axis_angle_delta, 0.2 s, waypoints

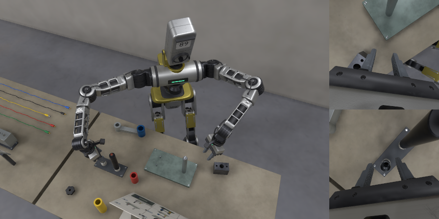R 386 -491 104, -12 31 -94, 93 37 0, 57. L 493 92 113, 7 -34 -94, -98 -19 -1, 40. Base. Camera 1097 -229 1367, -61 9 -79, 17 99 -2

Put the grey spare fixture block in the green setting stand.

right position: 0.0 0.0 0.0
left position: 2.0 2.2 0.6; rotation: -0.01 0.02 -1.00 8.8; gripper: 6.9
